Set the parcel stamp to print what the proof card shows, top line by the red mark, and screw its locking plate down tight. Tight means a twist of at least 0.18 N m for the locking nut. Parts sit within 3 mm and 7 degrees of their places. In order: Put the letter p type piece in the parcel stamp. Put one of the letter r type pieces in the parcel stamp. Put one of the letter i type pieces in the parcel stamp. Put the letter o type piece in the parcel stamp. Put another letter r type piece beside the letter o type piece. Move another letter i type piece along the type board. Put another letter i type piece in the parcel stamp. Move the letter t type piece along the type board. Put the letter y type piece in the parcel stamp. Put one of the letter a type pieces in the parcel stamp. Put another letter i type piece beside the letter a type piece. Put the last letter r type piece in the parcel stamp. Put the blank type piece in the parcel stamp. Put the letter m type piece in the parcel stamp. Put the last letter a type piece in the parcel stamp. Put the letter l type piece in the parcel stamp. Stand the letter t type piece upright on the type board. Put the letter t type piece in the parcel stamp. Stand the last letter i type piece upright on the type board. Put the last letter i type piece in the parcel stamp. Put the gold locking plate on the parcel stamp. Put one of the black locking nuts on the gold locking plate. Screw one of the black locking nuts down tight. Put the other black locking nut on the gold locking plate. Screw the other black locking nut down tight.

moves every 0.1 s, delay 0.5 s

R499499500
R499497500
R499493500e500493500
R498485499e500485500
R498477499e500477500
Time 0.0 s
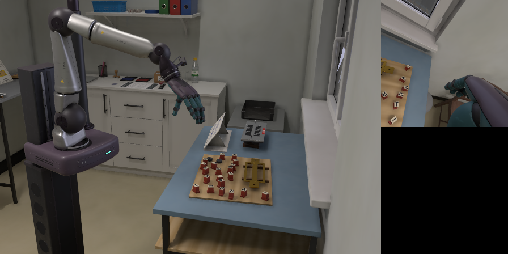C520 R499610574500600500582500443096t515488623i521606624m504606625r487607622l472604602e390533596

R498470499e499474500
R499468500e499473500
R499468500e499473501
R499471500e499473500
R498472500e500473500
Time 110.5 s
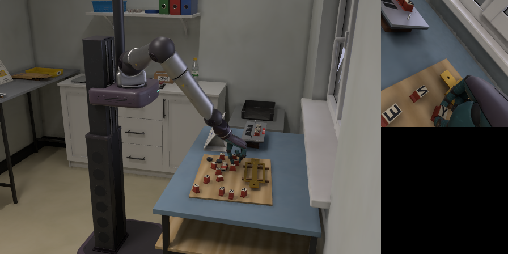C520 R552682640500600500598500520007t515531624i516562626m506544573r490540565l479539559e473560621

R524458561500508500500t500505499i500495499m500500497r500500497l500500498
R529472573500509500500t501507498i501494498m500500497l500500498
R531482577500510500500t501512497i502490497m500500497r500500497l500500498
R531489578500510500500t501510497m500500497r500500497l500501498
R531494578500510500500i501491497m500500497l501501498
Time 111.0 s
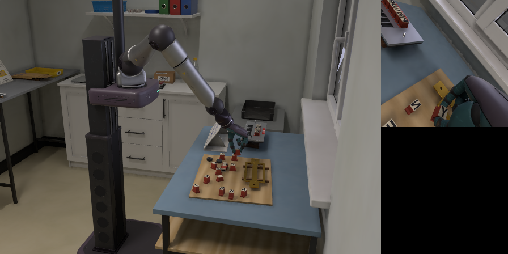C520 R554668645500600500598500518007t515531624i516561625m506544571r491540563l479539557e473549625

R532496578499510500500m500500497r500501498l500501498
R533497579499510500500m500500497l500501498
R532498581499511500500t501511497i502490497r499501498
R532499581499511499500t501512497i502489497m500501498r499501499
R532499581499510499500i502488496l500501499
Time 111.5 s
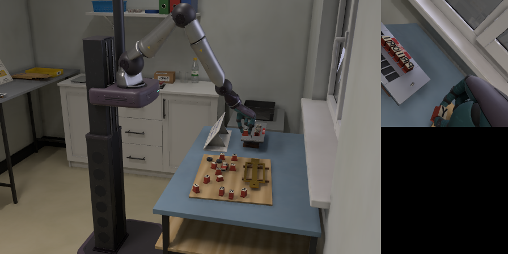C520 R568658679499600501600500503007t515531624i516561625m506544566r491540559l479540554e496530670

R532499579499509499500r500502499
R528503572500508499500t501511497i502489496
R522507560500507499500t501510497
R513512539t501509497i501491497
R506513520t501511497i501490497
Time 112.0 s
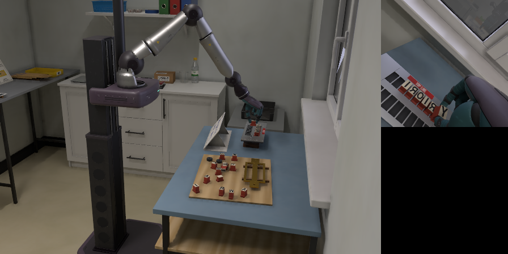C520 R582658712499600500599501486007t515531624i516561625m507545563r490541557l478541552e500537719

R501510506500501500500t501513496i501488496
Rt501514496i502487496
R499501500
hold
hold
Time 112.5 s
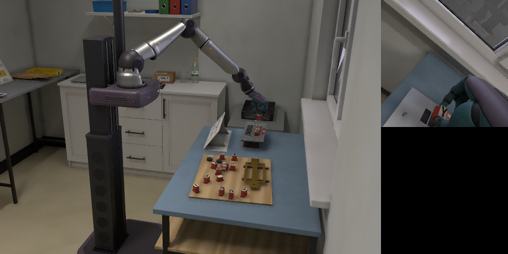C520 R591662735500600500597500478007t515531624i516561625m507545563r490543556l478542551e495553745

hold
hold
Rt501512496i501488496
R498499497
hold
hold
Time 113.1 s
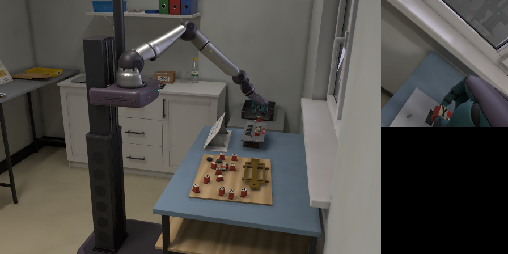C520 R591663736500600500597500477007t515532624i516561625m507545562r490543556l478542551e496555746

R499499498t501513497i502487496
hold
hold
hold
R499505500500501500500t501510497i502489497
R500512500500502500500t501508497i501491497
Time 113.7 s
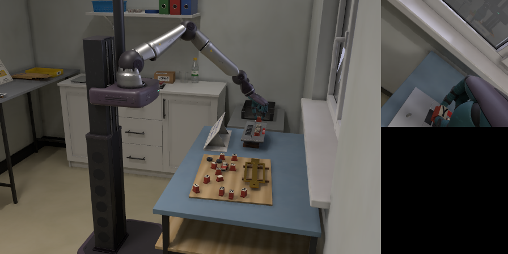C520 R591663735500600500597500477007t515531624i515561625m507545562r490543556l478542551e496555745

R500515500t501507498i501492498
R499514500t501506498i501493498
R499510500t501509498i501491498m500500501
R498508500t501510497i502490497
R499507499t501511497i502489497
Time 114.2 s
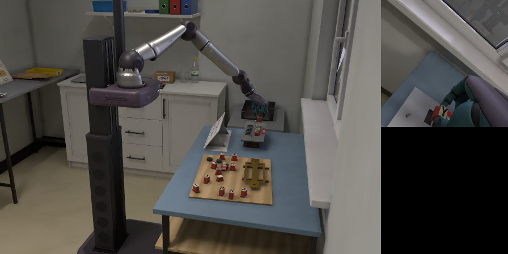C520 R591664735500600500597500477007t515532624i516562625m507545562r490543556l478542551e496556746

R499508499t501510498
Rt501509498i501490497
Ri501491497m500500499
Rt501508498i501493498
Rt501506498i501494498m500500501r500500501l500500501
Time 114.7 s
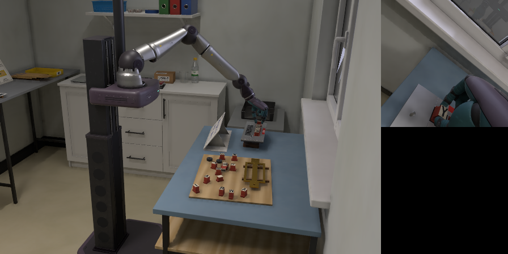C520 R592669735499600500597501475007t515531624i515562626m507545563r490543556l478542551e497560747

Ri501495499m500499502l501499501
Rt500505499m500499503r500499502l501499502
Rt500503500i500497500m500500501r500500501l500500501
Rt500500501i500499500m500501499r500500499l500501499
R499498499t500498500i500502500m500500498
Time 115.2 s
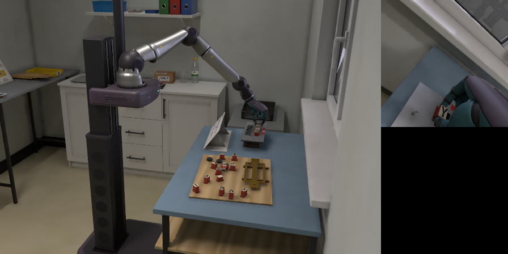C520 R592671735500600500597500475007t515531624i516561625m507545562r490543556l478542551e498562747

Rt500496499i500504499m500500498l500500499
R499494499t500492499i500509499m500500502r500499502l500499501
R498489499m500500502r500497503l500498503
R497480493500499500500m500498507r500498506l501497504
R494473481500496499500t500499500i499502500m500498508r500499504l501499505
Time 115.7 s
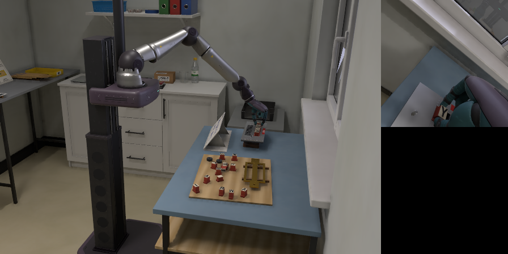C520 R592671735500600500597500475009t515530625i516562626m507545564r490543557l478542552e498562747

R490474463500491499500m500499507r500500503
R485483444500487500500m499501504r500500502l500500503
R482492433500484500500r500500502
R480496431500483500500m500501502r500500502l500500502
R479496433501483500500m500500501r500500502
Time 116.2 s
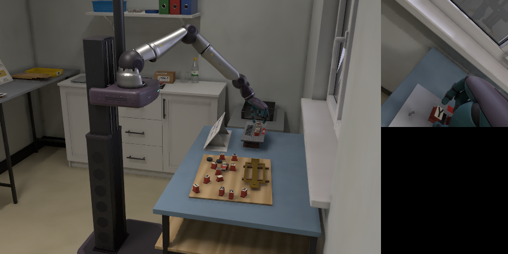C520 R591666734500600500597500477020t515522624i515571625m507543569r490540562l479539556e497556744

R479497435501483500500
R478497435501483500500r500500501
R476498435501483500500
R474498433501483500500
R470499432501483500500
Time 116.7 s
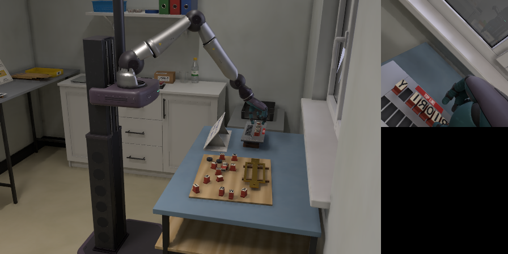C520 R584662707500600499600500498021t515522624i515572625m506544574r490540565l478539559e505538705

R467499430501483500500
R464499429501482500500
R461499428501482500500
R458500429501482500500
R455500430501483500500
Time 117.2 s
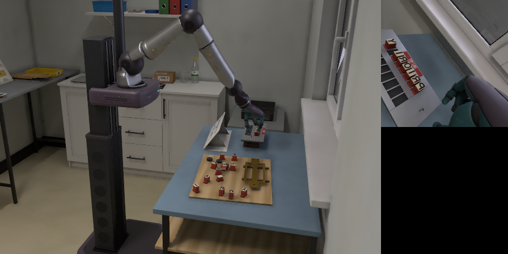C520 R574662680500600499597501523020t515522624i515572625m506543574r490540566l478540559e497539658

R454500432501483500500
R452500434500483500500
R451501436500482500500
R449502437500482500500
R448503438500483500500
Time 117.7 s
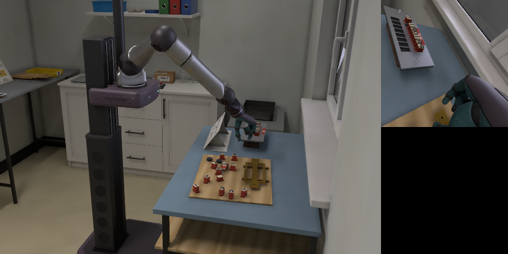C520 R558661650500600500588500548020t515522624i515572625m506543574r490540566l478540559e468553620

R448508440500484501500
R449514442500484501500
R455523450500486501500
R465531461500489500500
R476533476500492501500
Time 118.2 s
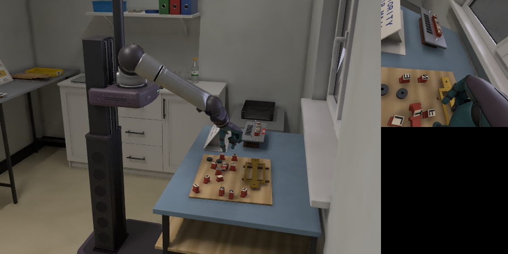C520 R537662622501600500573500569020t515522624i515572625m506543574r490540566l478540559e442567608

R486528487
R494518495
hold
hold
R499500501
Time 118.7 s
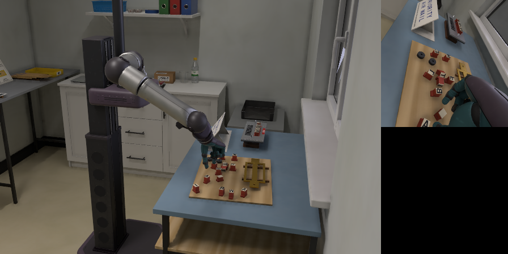C520 R521670602501600500559499580020t515522624i515572625m506543574r490540566l478540559e434577606

hold
hold
hold
hold
R500499503
hold
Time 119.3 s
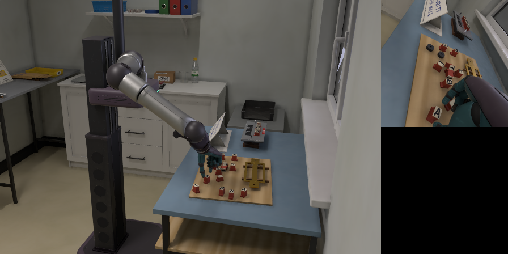C520 R518677600500600500557500582020t515522624i515572625m506543574r490540566l478540559e435582606

R500499503
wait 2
R500509502t500501500i500499500
R500517502500499499500t501504500i501496500
R500517503t501518496i502483496m500500498r500501498l501500498
R500509502t500505499i500495499m500501500r500501500l500499500
R500503501500500500500t501518495i502483495m500500498r500500498l500500498
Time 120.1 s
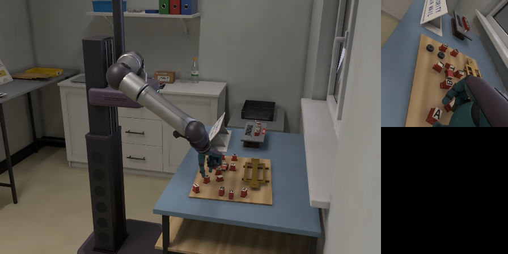C520 R518677600500600500557500582020t515522624i515572625m506543574r490540566l478540559e435582606

R499500501t499493502i499506502m500500502r500500502l500500501
Rt500497501i500503501m500500501r500500501
Rt500501500i500499500m500500499r500500499l500500499
Rt501511497i501489497m500500497r500500497l501500497
Rt501512497i501488497m500500497
